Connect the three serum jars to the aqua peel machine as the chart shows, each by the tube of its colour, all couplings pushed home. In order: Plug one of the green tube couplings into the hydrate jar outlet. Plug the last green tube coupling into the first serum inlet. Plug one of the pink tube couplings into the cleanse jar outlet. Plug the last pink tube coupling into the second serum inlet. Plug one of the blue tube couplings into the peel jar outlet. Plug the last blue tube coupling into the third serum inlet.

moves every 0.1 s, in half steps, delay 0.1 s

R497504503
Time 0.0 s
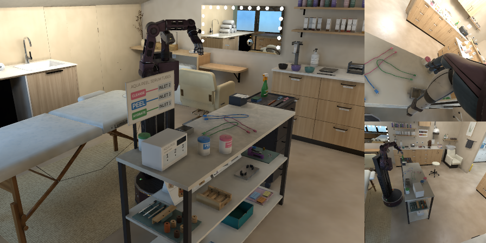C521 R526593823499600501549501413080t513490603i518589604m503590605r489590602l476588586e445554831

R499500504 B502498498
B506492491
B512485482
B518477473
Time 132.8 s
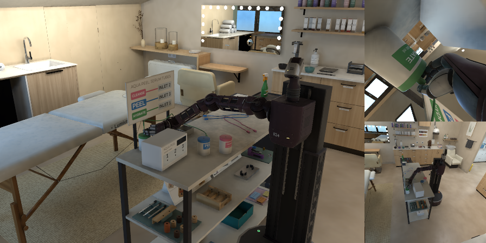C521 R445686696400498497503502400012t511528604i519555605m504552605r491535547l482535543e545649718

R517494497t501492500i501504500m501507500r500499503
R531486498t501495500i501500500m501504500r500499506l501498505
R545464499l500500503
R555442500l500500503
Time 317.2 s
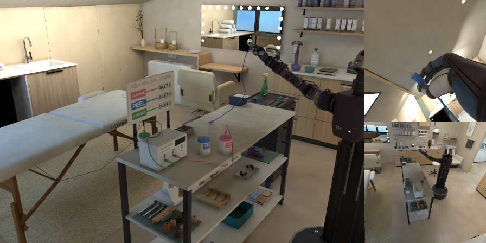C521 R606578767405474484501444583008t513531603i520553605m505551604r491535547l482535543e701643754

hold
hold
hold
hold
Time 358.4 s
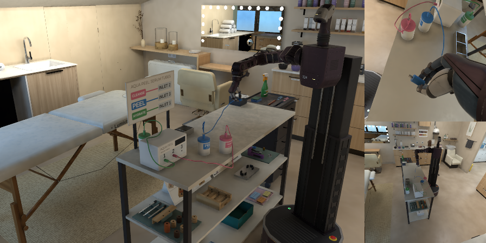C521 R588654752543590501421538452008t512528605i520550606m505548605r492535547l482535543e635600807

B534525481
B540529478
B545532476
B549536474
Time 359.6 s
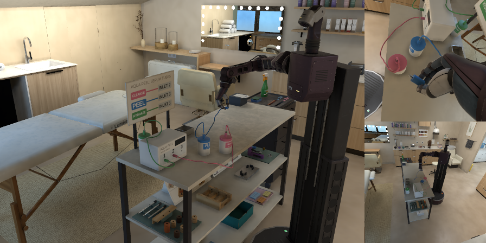C521 R559655708542590491412538473008t512528605i520550606m505548605r492535547l482535543e620600752

B547534474
B542531477
B536527481
B530522484
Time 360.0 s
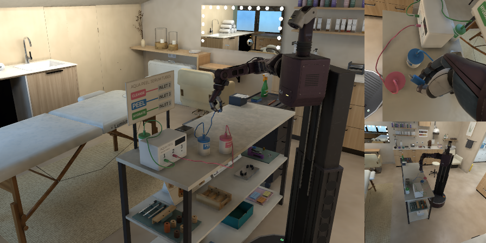C521 R549655697541590488410539480008t512528605i520550606m505548605r492535547l482535543e613600737

B524517487
B517512491
B510507495
B504504497
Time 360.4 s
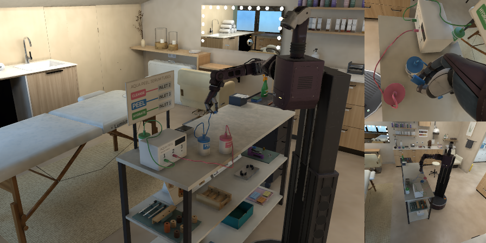C521 R545655693541590487410539482008t512528605i520550606m505548605r492535547l482535543e609600730

B504507496
B509515492
B515524487
B521532483
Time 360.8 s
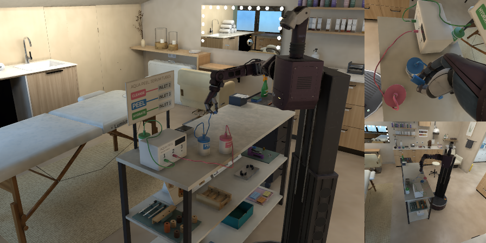C521 R545655691540590486409538484008t512528605i520550606m505548605r492535547l482535543e609600725

B526540479
B531547475
B533550473
B535553471
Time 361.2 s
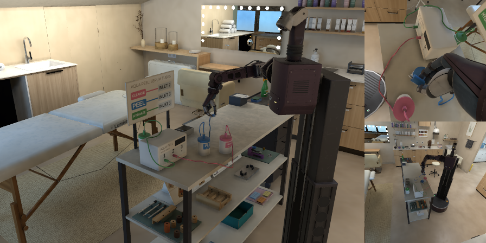C521 R541654676540590484408538490008t512528605i520550606m505548605r492535547l482535543e607600706

B537556470
B538557469
B537556470
B535553472
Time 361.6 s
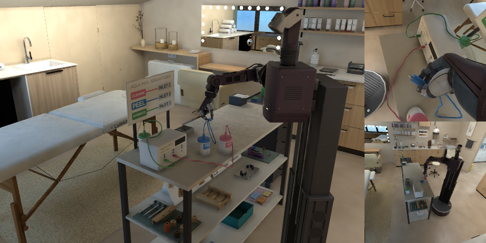C521 R534654659538590480408538498008t512528605i520550606m505548605r492535547l482535543e603600682

B533550473
B529544476
B525538479
B519530484
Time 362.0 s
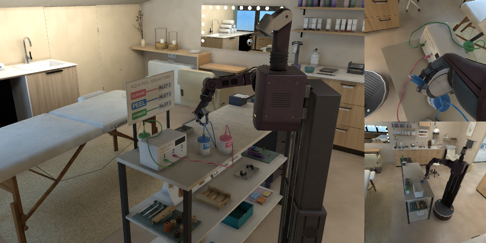C521 R527655645536590477408539505008t512528605i520550606m505548605r492535547l482535543e599600663

B514522488
B509514493
hold
hold
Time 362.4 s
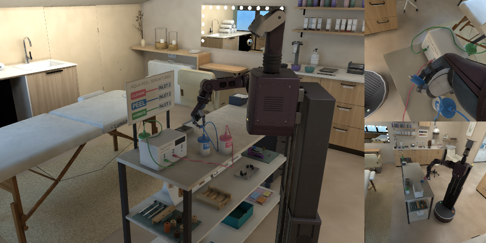C521 R524655639536590476408539508008t512528605i520550606m505548605r492535547l482535543e596600657

hold
hold
hold
hold
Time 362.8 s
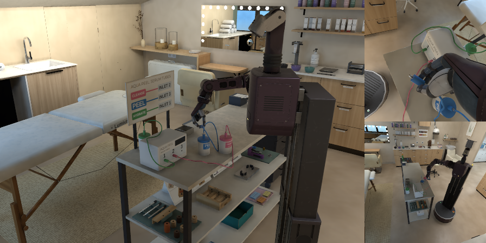C521 R525655639536590476408538508008t512528605i520550606m505548605r492535547l482535543e596600657

hold
hold
hold
hold
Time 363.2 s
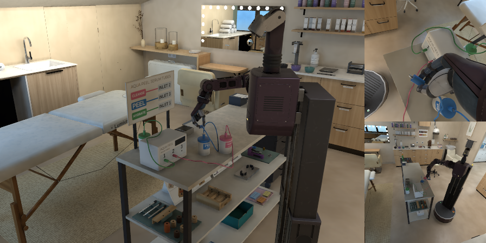C521 R524655639536590476408538508008t512528605i520550606m505548605r492535547l482535543e596600657

hold
hold
hold
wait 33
R498502498500506500500
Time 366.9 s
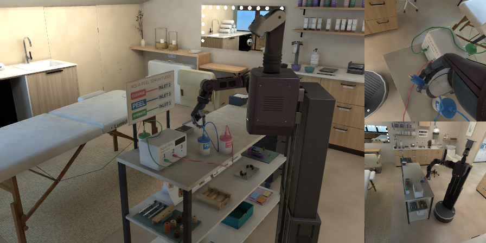C521 R524655639536590476408538508008t512528605i520550606m505548605r492535547l482535543e596600657

R498506498500514498500
R500512500498528498500
R500518502499540496500
R499524504499550496500
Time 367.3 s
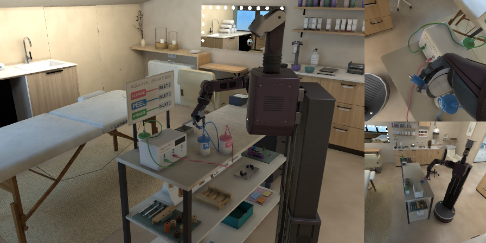C521 R524657639532589469411540523008t512528605i520550606m505548605r492535547l482535543e597601657

R499526504499558494500
R501528504497562493500
R502530502497562493500
R502530502497562495500e498506498
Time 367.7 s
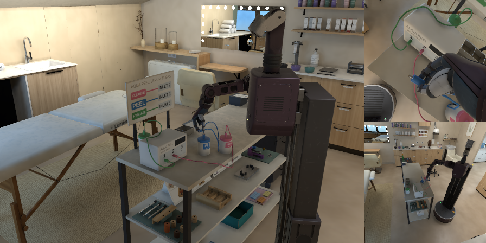C521 R524663640519587455433545559008t512528605i520550606m505548605r492535547l482535543e598603656

R500530502499564496500e496504499
R502528502499564494500e491496502
R500528502499564494500e484488507
R502532502497562493500e480490506
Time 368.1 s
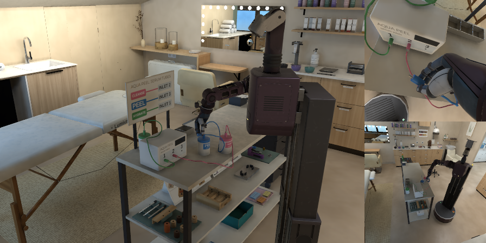C521 R524668641504586450461548579008t512528605i520550606m505548605r492535547l482535543e596602657

R501540504497562493500
R503548505498562491500e475512501
R505556505498562489500e476522499
R507564506496562489500e477534493
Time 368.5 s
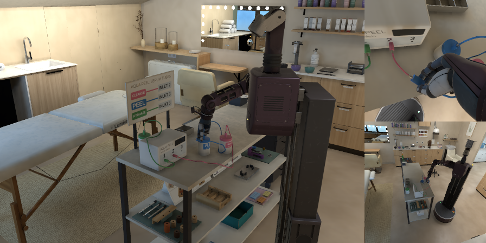C521 R524678642488586450499550586008t512528605i520550606m505548605r492535547l482535543e592604657

R507570504496560489500e478544489
R507572506497560487500e477550485
R507572506497560487500e477550483
R505564503496554489500e479544483
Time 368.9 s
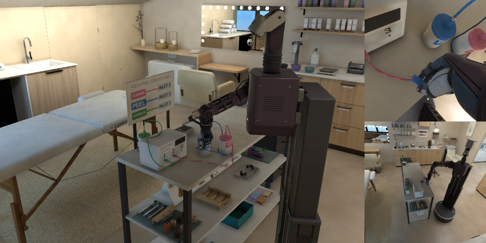C521 R525694644474586456543551574008t512528605i520550606m505548605r492535547l482535543e588614654

R506556501498546489500e483542482
R506540501498534491500e489532485
R504526501499522496500e492520490
R502512500500512498500e495508497
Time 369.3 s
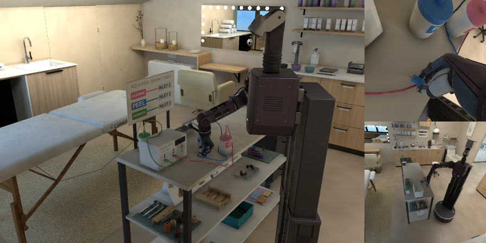C521 R526701645469586460559550563008t512528605i520550606m505548605r492535547l482535543e585620651

R500504498
hold
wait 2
Re493490505
R498500498e483476513
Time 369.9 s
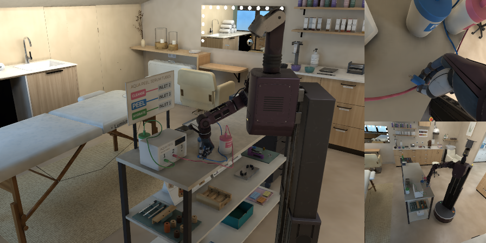C521 R526702645468587461561550562008t512528605i520550606m505548605r492535547l482535543e585620651

Re476466517
R498498500e474464517
Re476464515
Re477466513
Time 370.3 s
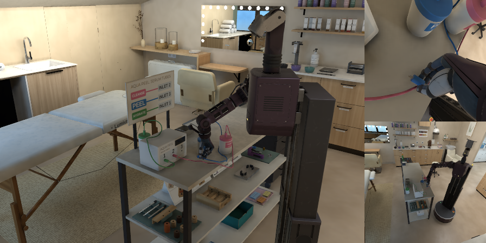C521 R526702645468587462560550562008t512528605i520550606m505548605r492535547l482535543e580613655

Re478472510
Re480474508
Re480478506
Re480478506
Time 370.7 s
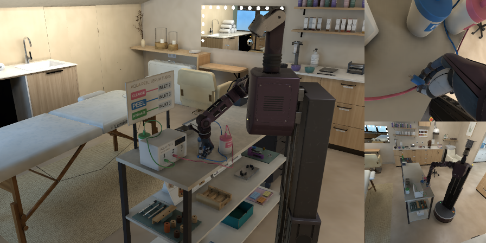C521 R526702645468587461561550562008t512528605i520550606m505548605r492535547l482535543e575608656

Re483482504
Re481480504
hold
R500498500
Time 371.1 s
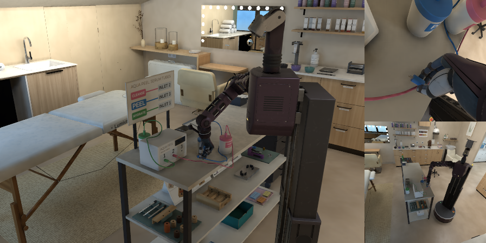C521 R526702645468587461560550562008t512528605i520550606m505548605r492535547l482535543e572605657

Re496494501
hold
hold
hold
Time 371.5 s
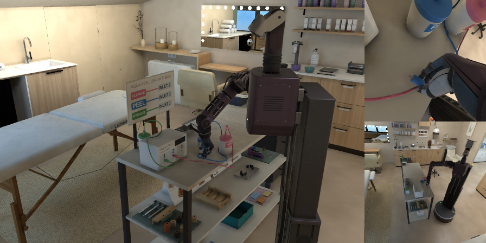C521 R526701645468587461561550562008t512528605i520550606m505548605r492535547l482535543e571604657

R491500504
R481500510500502500500
R465498521500506500500
R455498527502508502500
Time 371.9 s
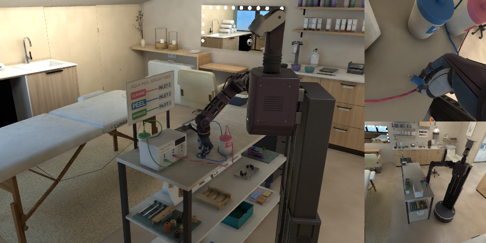C521 R523702647468587462561550561008t512528605i520550606m505548605r492535547l482535543e569605657

R458498526502508502500
R470498518
R486498509502502500500
hold
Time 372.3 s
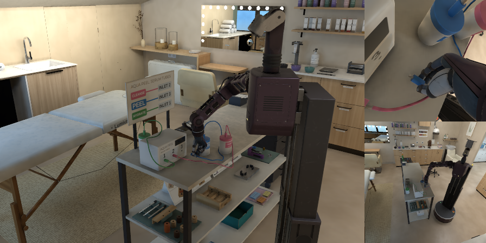C521 R516701652466587463563550559008t512528605i520550606m505548605r492535547l482535543e566607655

R500500498
hold
hold
hold
R485498511
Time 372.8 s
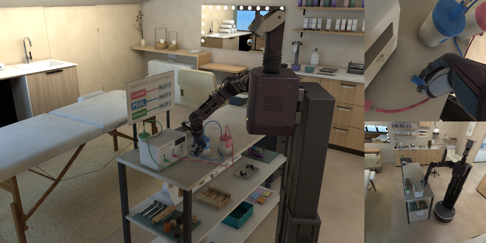C521 R516701652466587464563550559008t512528605i520550606m505548605r492535547l482535543e566607655

R471498522500502500500
R461498529
R461498529500502500500
R469500522500502500500
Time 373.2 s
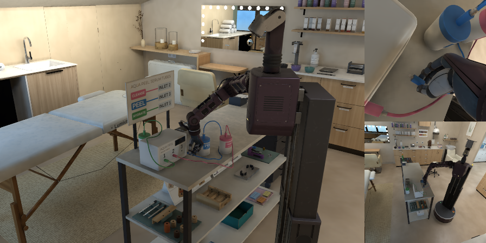C521 R509701657465587464564550558008t512528605i520550606m505548605r492535547l482535543e562609654

R479500514
R486498509
R491498506
R492498507
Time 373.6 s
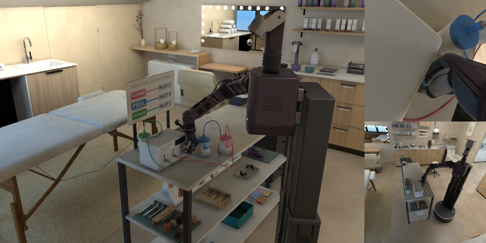C521 R506702660465586464564550558008t512528605i520550606m505548605r492535547l482535543e559611652

R492498507
R491496506
R491496506
hold
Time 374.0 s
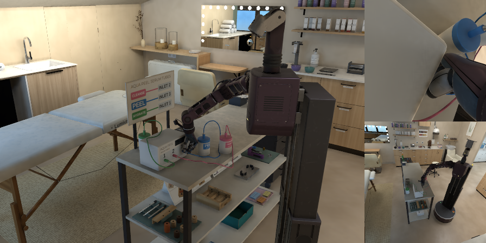C521 R505701661465587464564550558008t510529604i520550606m505548605r492535547l482535543e558611652

hold
hold
hold
hold
R480500508
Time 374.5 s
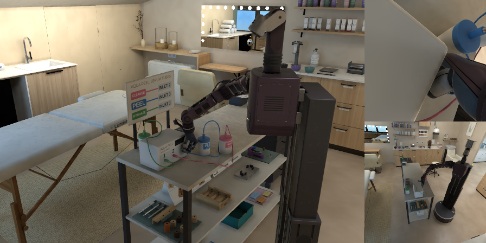C521 R505701661465587464565550558008t510529604i520550606m505548605r492535547l482535543e558611652

R468500514
R473498511
R485498503
R490498500
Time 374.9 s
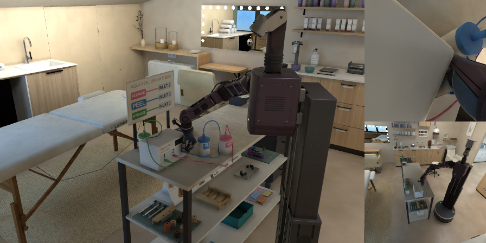C521 R503701662466587464565550558007t509530604i520550606m505550606r492535547l482535543e555613650

hold
hold
R497498497t504515495i499491497m500492497r499501500
R503500495t501505499i500497499m500497499r500501500
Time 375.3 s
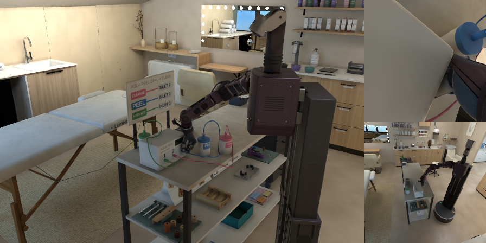C521 R503701662466587464565550558007t509530604i520550606m505550606r492535547l482535543e556612651

R503500495t500499500i500501500m500501500r500499500
Rt499497500i499503500m500503500r500499500
R503498497t499495500i500505500m500505500
R505496497t501491499i500508499m500509499r500499503l500499503
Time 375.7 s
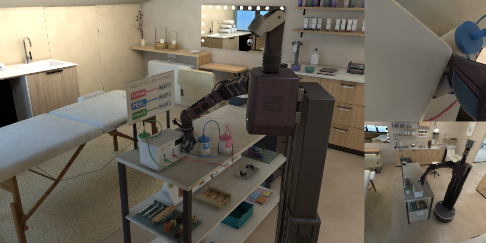C521 R503702662465587464564550558012t509527604i520553606m505552606r492535547l482535543e557612651

R510486500t503493500i500506499m500507499
R518476502t503496500i500503500m500504500r500499506l501499505
R540460494l500499503
R561452482t501500500l500500501
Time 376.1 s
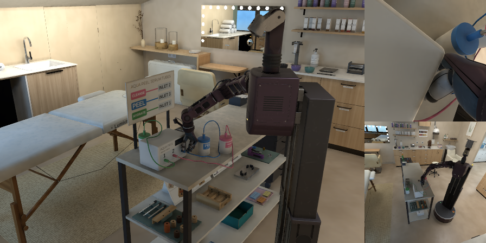C521 R507697662465587464564550558026t512520604i520559606m505559605r492534553l482533547e562608654

R567456475r500500502l500500501
R556468475l500500501
R534482483r500500502
Rl501500502
